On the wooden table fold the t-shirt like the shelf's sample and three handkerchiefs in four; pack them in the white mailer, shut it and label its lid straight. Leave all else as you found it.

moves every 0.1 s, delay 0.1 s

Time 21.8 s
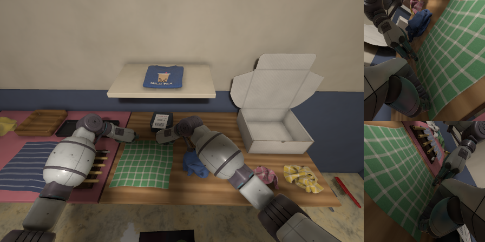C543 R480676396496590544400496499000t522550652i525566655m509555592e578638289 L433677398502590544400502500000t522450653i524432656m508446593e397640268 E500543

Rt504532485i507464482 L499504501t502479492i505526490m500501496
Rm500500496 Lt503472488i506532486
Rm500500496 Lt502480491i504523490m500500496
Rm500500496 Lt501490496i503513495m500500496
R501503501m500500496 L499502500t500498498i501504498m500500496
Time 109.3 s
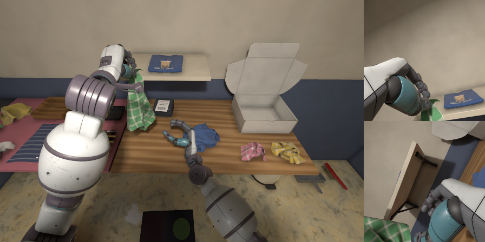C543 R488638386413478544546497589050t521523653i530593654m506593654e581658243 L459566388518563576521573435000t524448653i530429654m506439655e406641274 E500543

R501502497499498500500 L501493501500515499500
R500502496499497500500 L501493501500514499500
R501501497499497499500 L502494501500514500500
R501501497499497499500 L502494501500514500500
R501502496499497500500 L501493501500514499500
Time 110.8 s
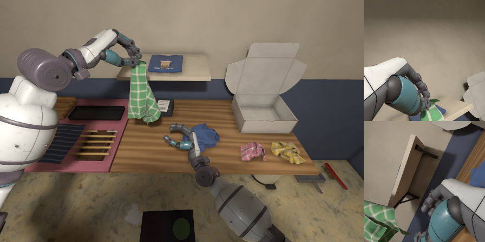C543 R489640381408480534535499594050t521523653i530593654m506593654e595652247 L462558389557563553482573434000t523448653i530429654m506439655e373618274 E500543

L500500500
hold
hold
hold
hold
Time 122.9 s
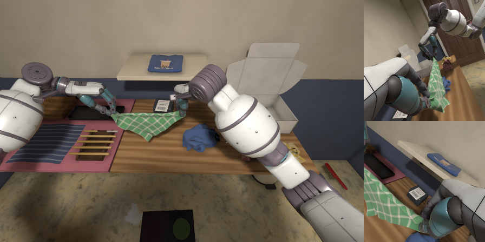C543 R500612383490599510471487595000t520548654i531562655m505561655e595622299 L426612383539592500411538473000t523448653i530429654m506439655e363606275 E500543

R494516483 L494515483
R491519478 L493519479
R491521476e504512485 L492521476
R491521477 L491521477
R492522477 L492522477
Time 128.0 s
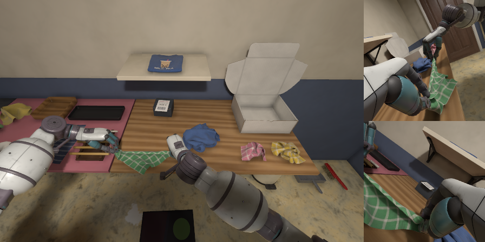C543 R491658369490591541474458587000t520548654i531562655m505561654e600645263 L420658370539592500411537473000t523448653i530429654m506439655e363619255 E500543

R501477481e503497502 L500477481
R500479478e502500498 L500479477
R500483475499500499500e502501495 L500483474
R500482474e501501494 L500481474
R500483474e501501494 L500482474
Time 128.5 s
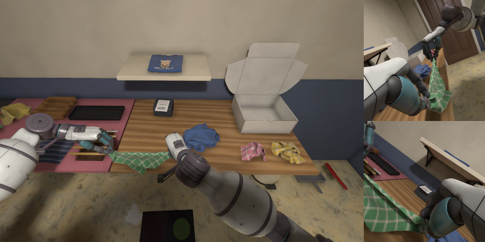C543 R492647358490591539474460588000t520548654i531562655m505561654e601645262 L420647359539592500411537473000t523448653i530429654m506439655e356615244 E500543

R500485474e501503493 L500484474
R500486476e501503494 L500486476
R500491480e501502494 L500491480
R500506490e502502492 L500506490
R500519500e502502491 L499520500
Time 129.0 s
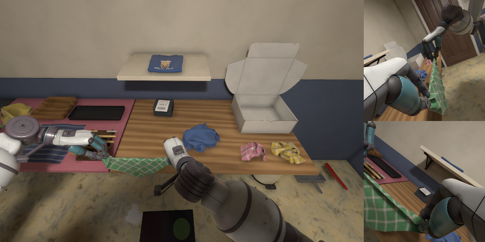C543 R492640347490591539474460588000t520548654i531562655m505561654e602646258 L420641346539592500411538473000t523448653i530429654m506439655e351611235 E500543

R500528507e503503491 L500528508
R500527513e502501495 L500527513
R500525517e501500499 L500525517
R500523521e499499502 L499522521
R500522523e498499504 L500522522
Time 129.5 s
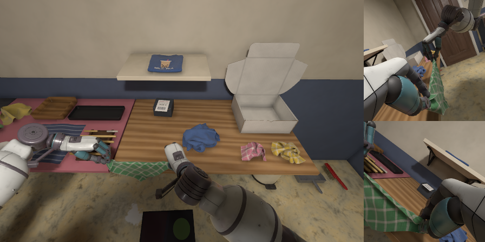C543 R492653352491592539474460588000t520548654i531562655m505561654e602647256 L420654352540592500411538473000t523448653i530429654m506439655e357617240 E500543

R500521524e497499506 L500521524
R500521524e497500506 L500522524
R500520524e496500507 L499520524
R501517525e495498509 L499517525
R501517527e495498510 L500517526
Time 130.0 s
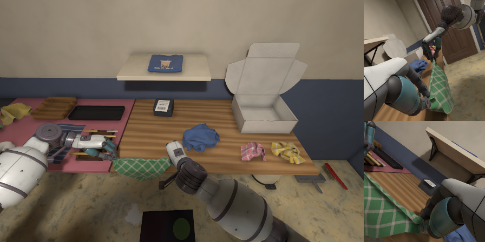C543 R491664364491592539474460588000t520548654i531562655m505561654e600646260 L420664364540592500411538473000t523448653i530429654m506439655e365622252 E500543

R501516528e494498512 L500516527
R500516527e493498511 L500516526
R500512522e494499509 L499512522
R500508516e495499507 L499509515
R500505508e498500504 L500505507
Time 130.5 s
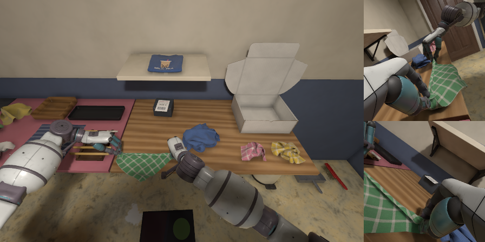C543 R492672377491592539474460588000t520548654i531562655m505561654e597645265 L420672377540592500411538473000t523448653i530429654m506439655e372624264 E500543

Re500499501
hold
hold
hold
R500500500
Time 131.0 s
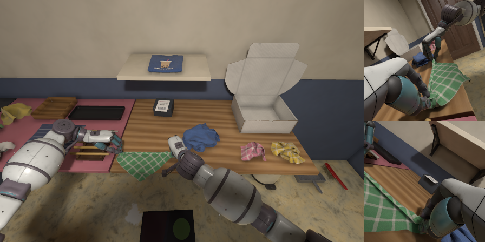C543 R492673379491592539474460588000t520548654i531562655m505561654e597645266 L420673378539592500411538473000t523448653i530429654m506439655e373624265 E500543

hold
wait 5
Lt499490496i499506498m500503497
Lt499504499i500496499m500491499
Lt498519501i500486501m500480500
Lt498524501i500483501m500474502
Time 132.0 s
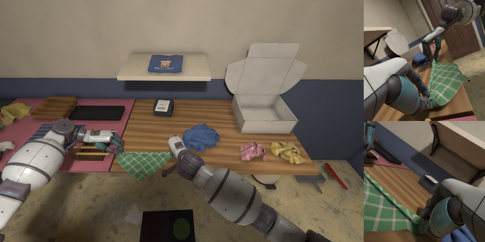C543 R491673378491592539474460588000t520548654i531562655m505561654e597645266 L420673378539592500411538473000t523449652i530428653m506435654e373624265 E500543

Lt499521501m500481500
hold
hold
hold
hold
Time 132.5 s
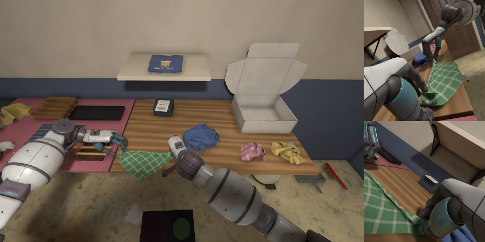C543 R492673378491592539474460588000t520548654i531562655m505561654e597645266 L420673378539592500411538473040t521472653i530412655m506412654e372624265 E500543

hold
hold
hold
L500499500
L500498500
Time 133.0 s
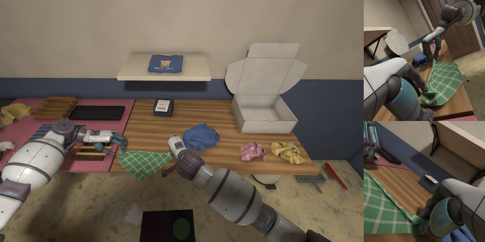C543 R492673378491592539474460588000t520548654i531562655m505561654e597645266 L420673378539592500411538473040t521472653i530412655m506412654e372624265 E500543

L500497500
L500497500
L500496500
L500495500
L500494500
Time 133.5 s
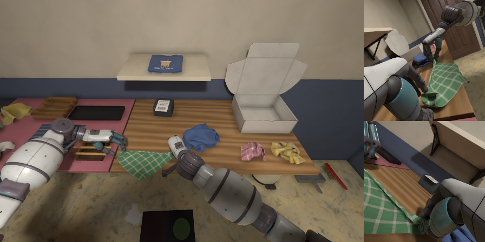C543 R492673378491592539474460588000t520548654i531562655m505561654e597645266 L420671378539592500411538473040t521472653i530412655m506412654e372623265 E500543

L500493500
L500493500
hold
hold
hold
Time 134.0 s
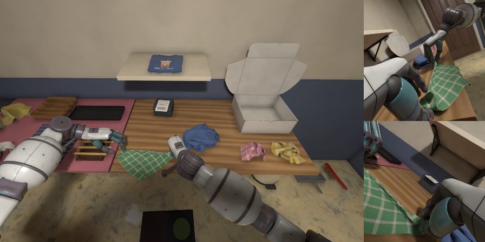C543 R492673378491592539474460588000t520548654i531562655m505561654e597645266 L420668378539592500411538473040t521472653i530412655m506412654e371623265 E500543

hold
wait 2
Le494494501
L501500501e486485502
L500499501e481478503
Le480476503
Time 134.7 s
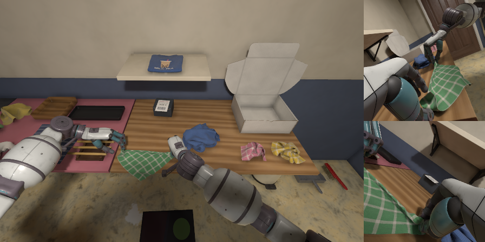C543 R492673378491592539474460588000t520548654i531562655m505561654e597645266 L420668379539592500411537473040t521472653i530411655m506412654e367617265 E500543

Le482476504
Le484477504
Le485477505
L500500500500500499500e486477506
Le488477507
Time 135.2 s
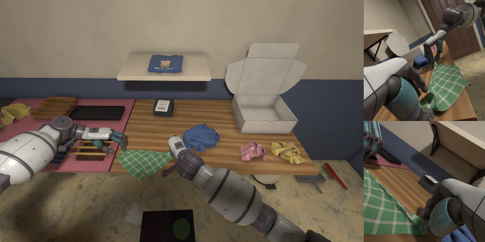C543 R492673378491592539474460588000t520548654i531562655m505561654e597645266 L420668378539592500411537473040t521472653i530411655m506412654e360607267 E500543

L500499500e489477507
Le491478507
Le492479507
Le493479508
L500500500e494480508
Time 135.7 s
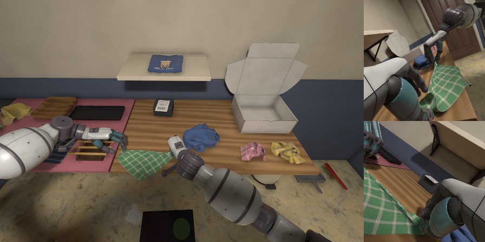C543 R492673379491592539474460588000t520548654i531562655m505561654e597645266 L420668379539592500411538473040t521472653i530411655m506412654e354596271 E500543

Lm500499500e494482507
L500497497501497501500t500504500i500496500m500495500
L501493492502494502500t500508500i500493500m500492500
L502486486505490503500t500511500i500490500m500490500
L502483481507487504500t500512500i500489500m500489500
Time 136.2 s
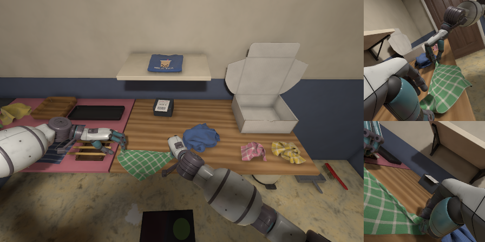C543 R492672378491592539474460588000t520548654i531562655m505561654e597645265 L420665375536593506413536467054t521479653i530405655m506405654e347585267 E500543

L503484478507486504500t500512500i500488500m500489500
L505486478507486502500t500510500i500490500m500490500
L506490479507486498500t500506500m500494500
L506494479508487494500
L506498481507489493500
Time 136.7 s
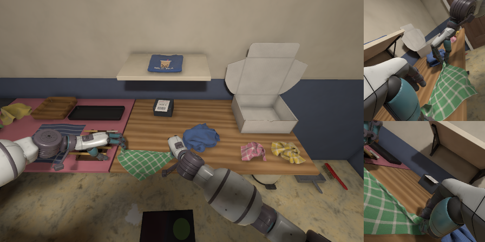C543 R491672378490592539474460588000t520548654i531562655m505561654e597645265 L422659365531591526423541451079t521492653i530392655m506392654e337576248 E500543

L506500484506491494500
L506501487506492494500
L506502488505493495500
L505503489504493495500
L505501490505493495500
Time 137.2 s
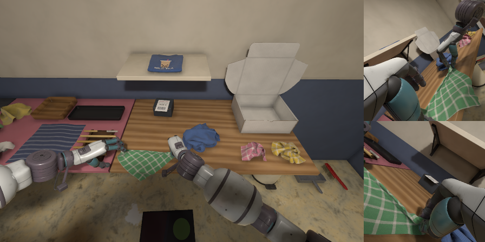C543 R492672378491592539474460588000t520548654i531562655m505561654e597645266 L425659359535585539436552444080t521492653i530392655m506392654e336581235 E500543

L504503489505493496500
L505502489505494496500
L505502489504493496500
L505502488504493496500
L506502486505492495500
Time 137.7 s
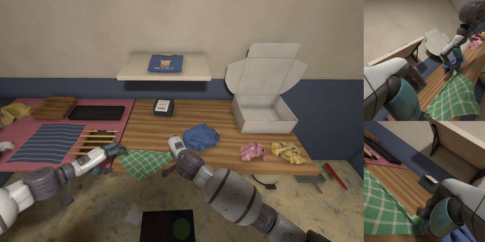C543 R492672378491592539474460588000t520548654i531562655m505561654e597645266 L428660353536579550447561441080t521492653i530392655m506392654e340595220 E500543

L508503483507490493500
L508504480508488493500
L508504480508487493500
L509505481508487493500
L509508483508488493500
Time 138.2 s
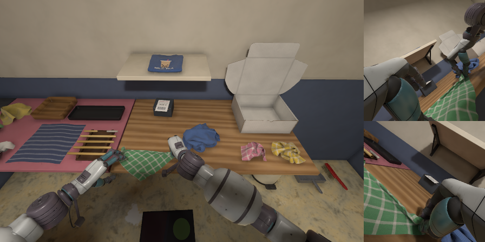C543 R492672378490592539474460588000t520548654i531562655m505561654e597645266 L431661345533567566468574441080t521492653i530392655m506392654e363622191 E500543

L510509485509490494500
L510511487510492495500
L511513488511493496500
L512516488512494496500e582533476
L513518489514494496500e584528484
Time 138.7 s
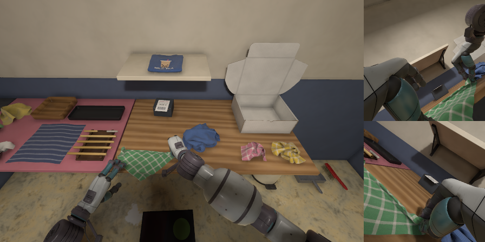C543 R492672378491592539474460588000t520548654i531562655m505561654e597645266 L437666338528551581483586452080t521492653i530392655m506392654e403644172 E500543

L513520489514493496500
L514521489514493496500
L515522490514493496500
L515523492515493496500e566512513
L516525494514494496500e547509517
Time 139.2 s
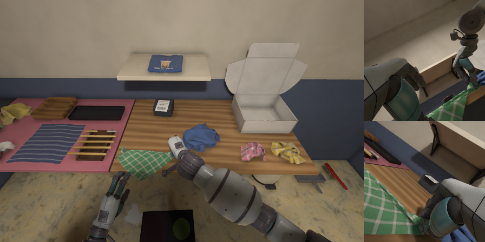C543 R491673378491592539474460588000t520548654i531562655m505561654e597645266 L444676333519525595494597476080t521492653i530392655m506392654e444653171 E500543

L516528497512495497500e523508519
L513527500508496498500e506507518
L508521502504498499500e498505513
L504510502
hold
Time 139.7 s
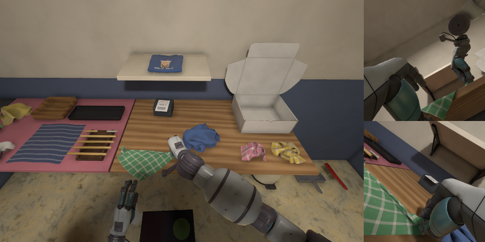C543 R492673378491592539474460588000t520548654i531562655m505561654e597645266 L449686333514511598499599489080t521492653i530392655m506392654e451656179 E500543

L500500501
hold
hold
L500500500
hold
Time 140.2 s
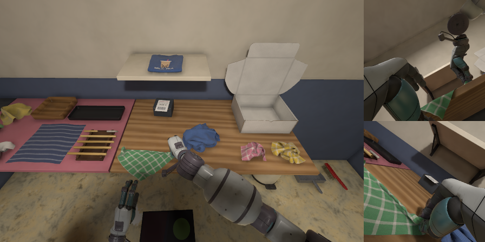C543 R492673378491592539474460588000t520548654i531562655m505561654e597645266 L449686333514512598498599488080t521492653i530392655m506392654e451656179 E500543

hold
L501500505499501500500
L502501511
L503501518498502500500
L504502522498502500500e493505516
L504502525498502500500
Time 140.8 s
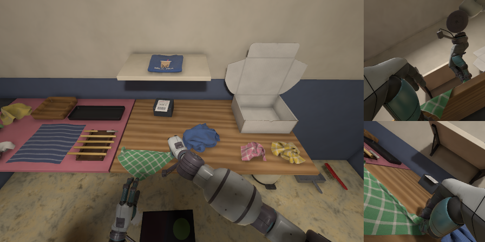C543 R492673378491592539474460588000t520548654i531562655m505561654e597645266 L451687338516514598498599486080t521492653i530392655m506392654e449658184 E500543

L504503524497502501500
L503502520498502501500e500504516
L502502514498502500500
L502501507
hold
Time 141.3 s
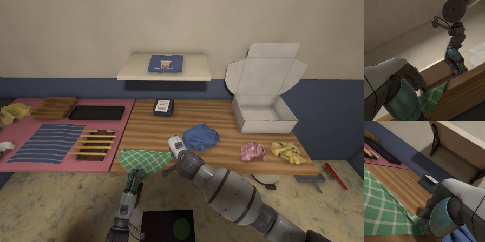C543 R491673378491592539474460588000t520548654i531562655m505561654e597645266 L452688349520517597497599483080t521492653i530392655m506392654e448660191 E500543

hold
L500499500
hold
hold
Lt500496500i500502500m500503500
